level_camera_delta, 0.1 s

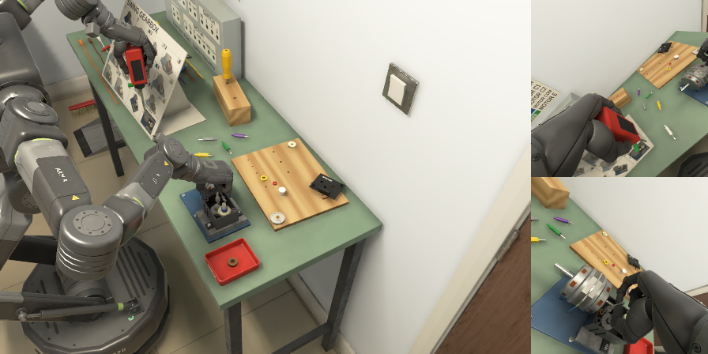R -95 901 801, 12 99 -2, 85 -9 51, 0, tips 19 36 106, 22 52 107, 7 45 63, -11 43 56, -22 42 51. L -321 708 1069, 0 100 0, -93 0 -36, 36, tips 15 -19 124, 21 -70 125, 4 -70 125, -13 -67 121, -27 -67 109. Base. Camera 992, 2 72 69, 100 -3 0

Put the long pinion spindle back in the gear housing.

R500502500t502507497i499493495m500499501r500500500l501499501 L500499500500500500485t502461486i499521493m501512496r501506498l500500500 B500500500
